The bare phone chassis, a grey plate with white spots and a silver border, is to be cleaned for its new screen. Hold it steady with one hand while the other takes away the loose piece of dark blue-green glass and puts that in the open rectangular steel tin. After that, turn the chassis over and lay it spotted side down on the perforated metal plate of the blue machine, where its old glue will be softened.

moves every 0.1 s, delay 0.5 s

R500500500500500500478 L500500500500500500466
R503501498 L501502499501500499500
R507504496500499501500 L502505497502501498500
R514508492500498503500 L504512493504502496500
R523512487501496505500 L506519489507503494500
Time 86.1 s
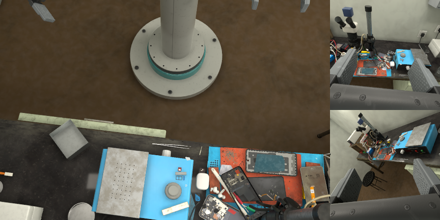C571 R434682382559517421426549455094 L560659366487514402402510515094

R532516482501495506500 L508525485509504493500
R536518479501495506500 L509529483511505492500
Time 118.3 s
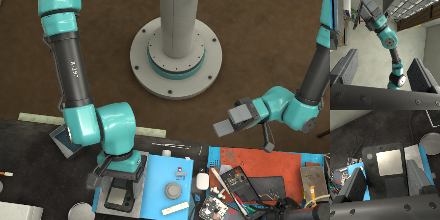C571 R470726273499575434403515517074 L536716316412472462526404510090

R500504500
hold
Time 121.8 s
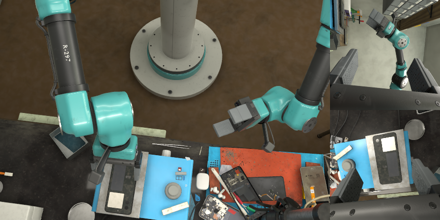C571 R468715285495587452401501511090 L536716316412472462526404510090

hold
hold
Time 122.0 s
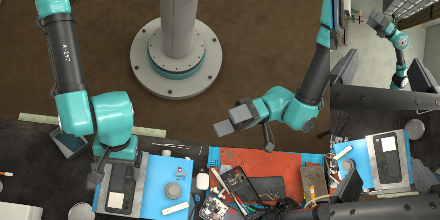C571 R468715285495587452401501511090 L536716316412472462526404510090

hold
hold
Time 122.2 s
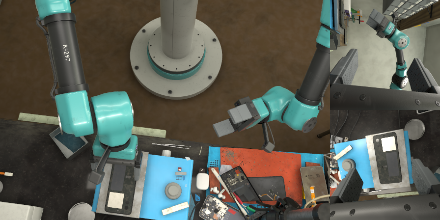C571 R468715285495587452401501511090 L536716316412472462526404510090

hold
hold
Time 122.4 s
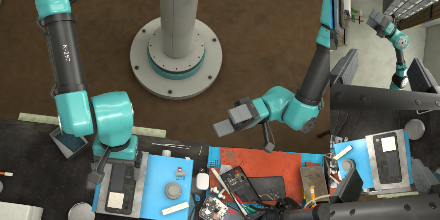C571 R468715285495587452401501511090 L536716316412472462526404510090

hold
hold
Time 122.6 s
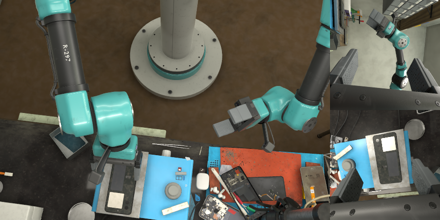C571 R468715285495587452401501511090 L536716316412472462526404510090

done
